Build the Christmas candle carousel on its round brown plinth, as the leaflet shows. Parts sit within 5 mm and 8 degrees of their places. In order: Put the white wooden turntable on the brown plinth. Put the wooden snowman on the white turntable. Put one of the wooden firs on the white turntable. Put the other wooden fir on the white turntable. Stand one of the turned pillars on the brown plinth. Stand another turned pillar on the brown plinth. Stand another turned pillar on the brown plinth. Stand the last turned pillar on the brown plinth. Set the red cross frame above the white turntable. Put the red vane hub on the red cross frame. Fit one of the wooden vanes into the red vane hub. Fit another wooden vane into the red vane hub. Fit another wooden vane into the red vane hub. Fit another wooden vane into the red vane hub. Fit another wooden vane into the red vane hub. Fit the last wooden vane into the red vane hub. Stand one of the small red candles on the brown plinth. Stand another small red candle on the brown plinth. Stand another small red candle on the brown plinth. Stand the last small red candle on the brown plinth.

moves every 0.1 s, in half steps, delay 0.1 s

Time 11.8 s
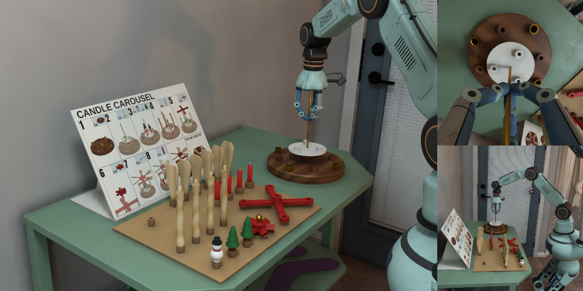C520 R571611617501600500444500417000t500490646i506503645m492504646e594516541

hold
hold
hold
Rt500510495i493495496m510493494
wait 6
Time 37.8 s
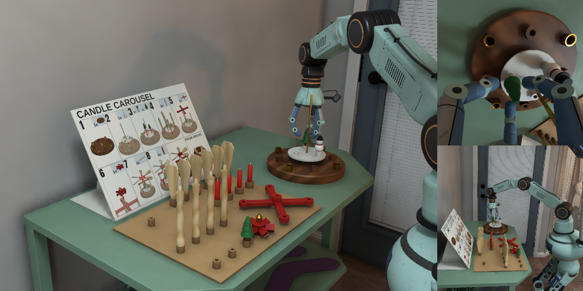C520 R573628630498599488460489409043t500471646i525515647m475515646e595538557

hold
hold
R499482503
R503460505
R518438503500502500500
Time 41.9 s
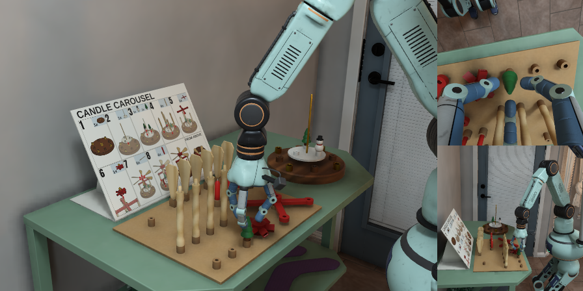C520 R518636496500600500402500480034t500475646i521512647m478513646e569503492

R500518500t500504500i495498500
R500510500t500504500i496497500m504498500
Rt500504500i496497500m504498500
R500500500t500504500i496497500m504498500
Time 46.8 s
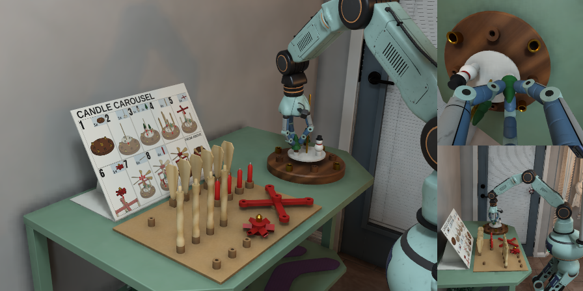C520 R561629612511599505406509532014t500484647i512507647m488507646e585522542

Rt500496500i504502500m496502500
Rt500490500i511506500m490506500
Rt500489499i511507499m489506500
Rt500494500i508505500
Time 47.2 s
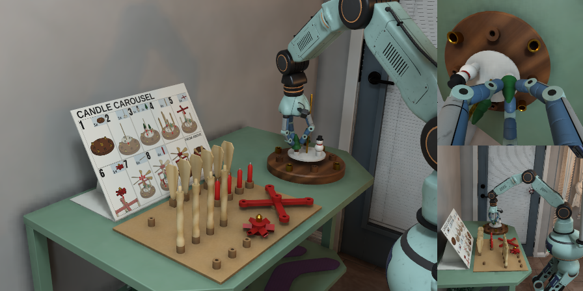C520 R561629612511599505406509532028t500476647i519511647m482510646e585522542

Rt500498500
hold
hold
hold
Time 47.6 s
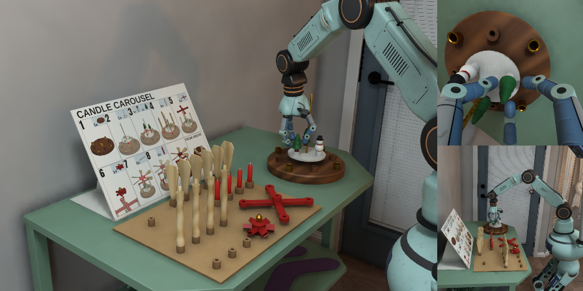C520 R561629612511599505406509532040t500472647i524514647m476514646e585522542

hold
hold
R499480498
R494460494500498500500
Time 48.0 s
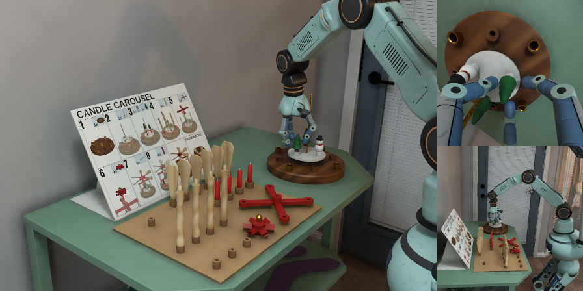C520 R561627612511599505406509532040t500472647i524514647m475514646e585521541

R478450469498490501500
R460454440498480501500
R444464412498470501500
R436478396497464502500
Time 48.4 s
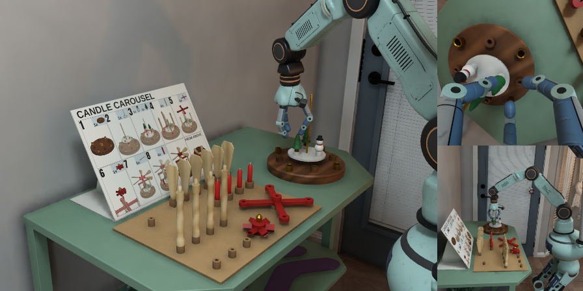C520 R555618603510599505403509522040t500472647i524514647m475514646e585515535

R433484391495460503500
R432484389495460503500
R433484388495460503500
R433482388494460502500
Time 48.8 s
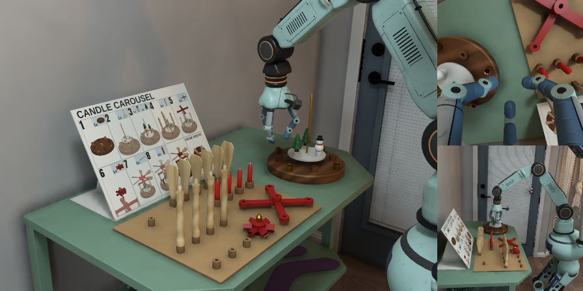C520 R540614579507600506401507492040t500472647i524514647m475514646e583506521

R432480389494460502500
R433482391495462503500
R432480389495460503500
R431478388495460503500
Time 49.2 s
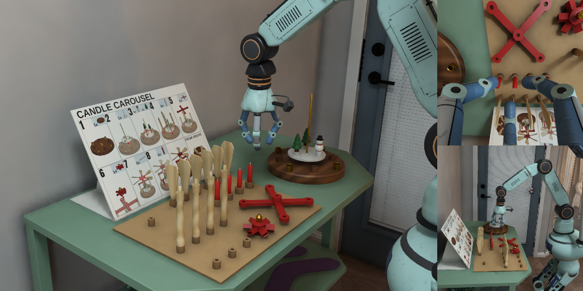C520 R526610555504600504407505463040t500472647i524514647m475514646e581501509

R431478388495460503500
R434478393495462503500
R438478399494464502500
R446482411494468502500
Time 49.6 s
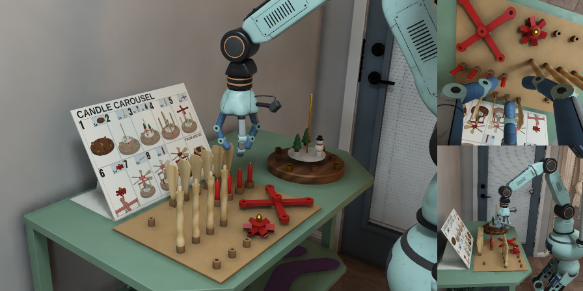C520 R510605528501600502424502435040t500472647i524514647m475514646e579499499

R462502441497480502500
R481520470497490502500
R494520490
hold
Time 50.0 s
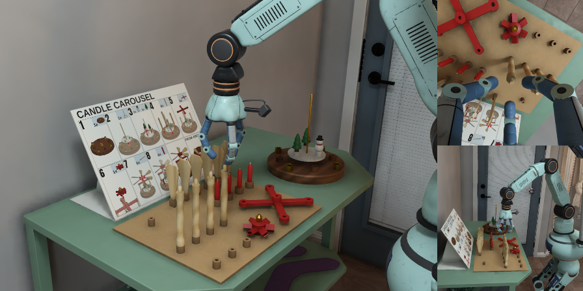C520 R505607520501600500431501427040t500472647i524514647m475514646e576500497

hold
hold
R500514500t500505500i495497500m504498501
R499528498501498502500
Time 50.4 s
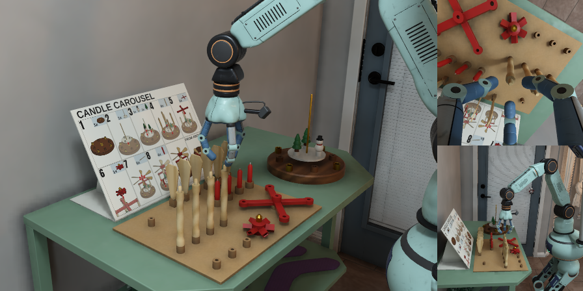C520 R505607520500600500431500427040t500472647i524514647m475514646e576500497

R499538498t500505500i495497500m504498500
R502538499t500505500i495497500m505497500
R502532499t500505500i495497500m505497500
R500522500t500505500i495497500m505497500
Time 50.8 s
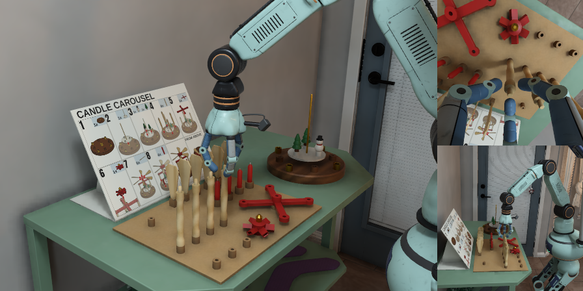C520 R505615520500600500432500427027t500479647i518510647m481511647e573502498

R500512500t500505500i495497500m505497500
Rt500505500i495497500m505497500
R500500500t500505500i495497500m505497500
Rt500501500i498499499m502499499
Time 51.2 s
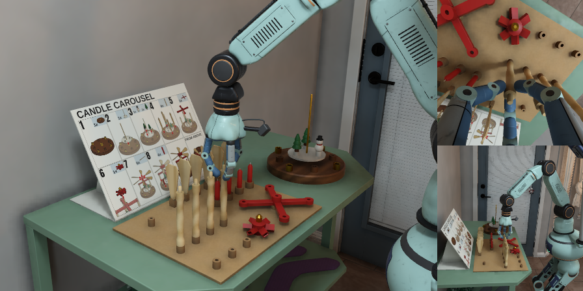C520 R505617520499600500432500427015t500485647i513507648m486508648e571503498

Rt500505497i492495495m508496495
Rt500510494i486492491m514492491
R500498500t500513493i483490489m517490490
R500480500
R503464505
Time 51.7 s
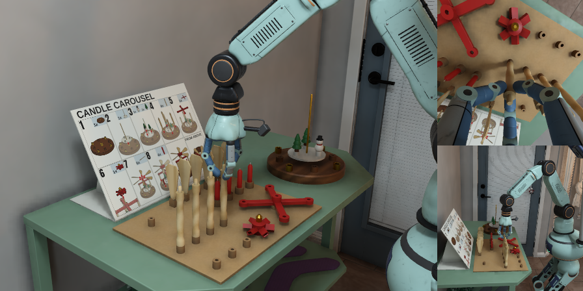C520 R505617520500600500432500427012t500486646i511506646m487507646e572503498

R518460531
R534464564
R548474590
R557484604
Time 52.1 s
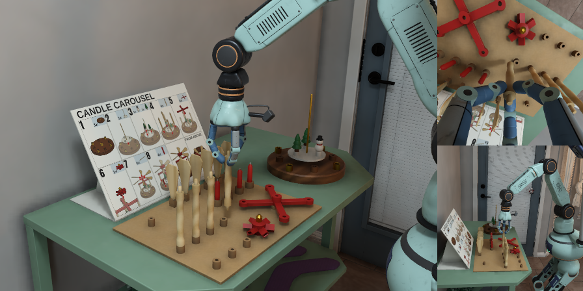C520 R509609526499600500432500427012t500486646i511506646m487507646e577500499

R560486609
R560482609
R560478609502502499500
R560476609
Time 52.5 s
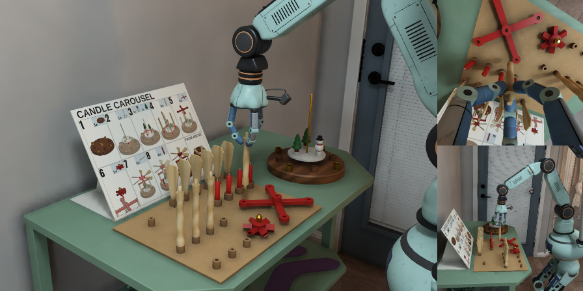C520 R523605552499600500432499427012t500486646i511506646m487507646e583499508

R560474609
R558472605
R558468605
R558468605
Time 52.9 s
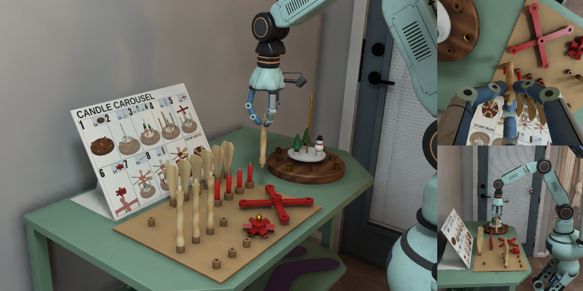C520 R534600573499600500431499427012t500486646i511506646m487507646e586501514

R559470607
R559476607
R560480609
R560486609
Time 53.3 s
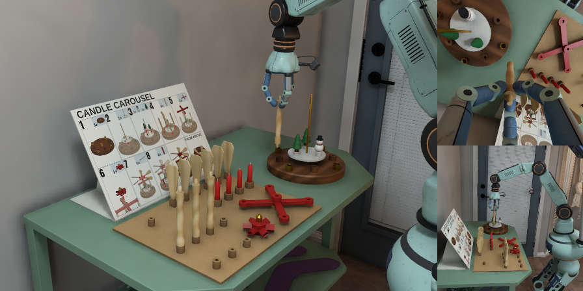C520 R548593599499600500431499427012t500486646i511506646m487507646e589507528

R561492611
R561500611
R560508609
R557520604
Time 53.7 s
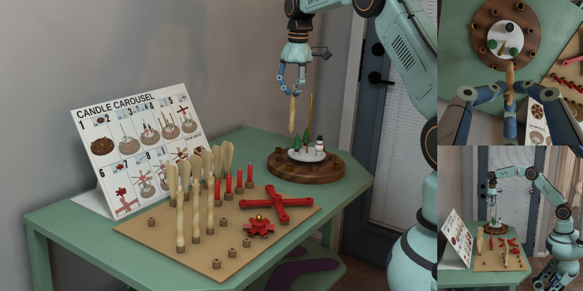C520 R559591620499600500431499427012t500486646i511506646m487507646e591517540

R544546581
R531568556
R514562529503500501500
R504546510
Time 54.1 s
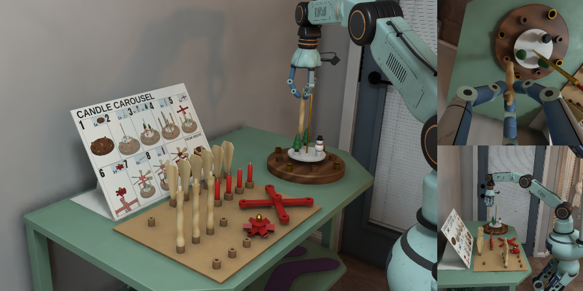C520 R569600638499600499431499427012t500486646i511506646m487507646e594534555

R498522501
hold
R500500500
hold
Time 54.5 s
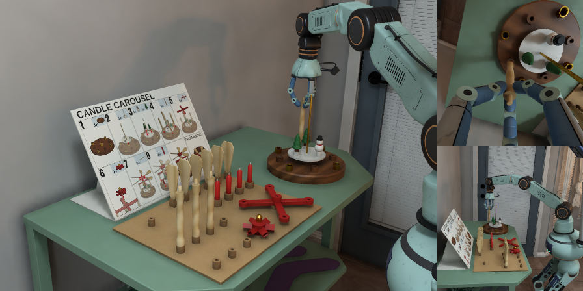C520 R570606639499600500431500427012t500486646i511506646m487507646e594536556

hold
R496510498
R495520496503500501500
R496522498
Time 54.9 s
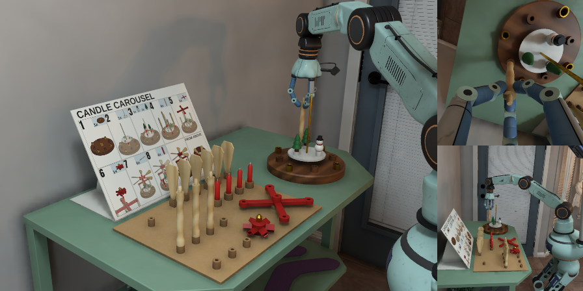C520 R569608639499600501431500427012t500486646i511506646m487507646e594535556

R500520500
R500522500i485491491m515490491
R500518500
hold
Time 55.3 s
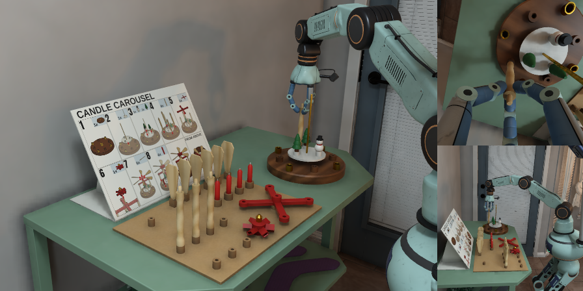C520 R569612639499600502431500427012t500486646i511506646m487507646e594536556

R500502500
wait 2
R500500500t500507497i492495496m508495496
R500498500t500501500i499500500m501500500
Rt500498500i502501500m498501500
Rt500496500i503502500m497502500
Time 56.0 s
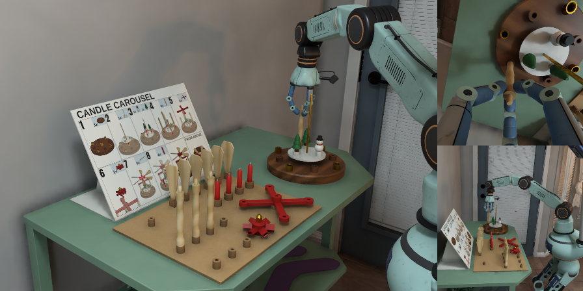C520 R569613639499600502431500427013t500485646i512507647m486507647e594536556

Rt500489499i510506499m491505499
Rt500487500i512507500m489506500
Rt500491500i509505500m492505500
Rt500497500
